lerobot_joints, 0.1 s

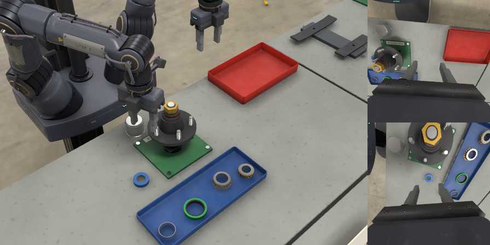R joints -22 32 6 76 -21 81 100, 493 -74 208, 1 0 -100, 93 38 1, 50. L joints -19 5 -9 91 -19 88 11, 393 248 269, 0 0 -100, 0 100 0, 58. Torso joints 494. Base. Camera 1170 -499 994, -55 45 -70, 64 76 -1
{"right_j1.pos": -21.8, "right_j2.pos": 32.1, "right_j3.pos": 5.6, "right_j4.pos": 76.2, "right_j5.pos": -21.3, "right_j6.pos": 81.4, "right_j7.pos": 99.6, "right_grip.pos": 46, "left_j1.pos": -18.6, "left_j2.pos": 4.7, "left_j3.pos": -8.6, "left_j4.pos": 91.2, "left_j5.pos": -19.1, "left_j6.pos": 88.1, "left_j7.pos": 11.3, "left_grip.pos": 53, "t1.pos": 494.0, "forward.pos": 0.0, "left.pos": 0.0, "turn_left.pos": 0.0}

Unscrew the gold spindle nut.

{"right_j1.pos": -29.9, "right_j2.pos": 34.0, "right_j3.pos": 1.6, "right_j4.pos": 72.8, "right_j5.pos": -18.3, "right_j6.pos": 84.1, "right_j7.pos": 125.3, "right_grip.pos": 46, "left_j1.pos": -18.6, "left_j2.pos": 4.7, "left_j3.pos": -8.6, "left_j4.pos": 91.2, "left_j5.pos": -19.1, "left_j6.pos": 88.1, "left_j7.pos": 11.3, "left_grip.pos": 53, "t1.pos": 493.9, "forward.pos": 0.0, "left.pos": 0.1, "turn_left.pos": 0.0}
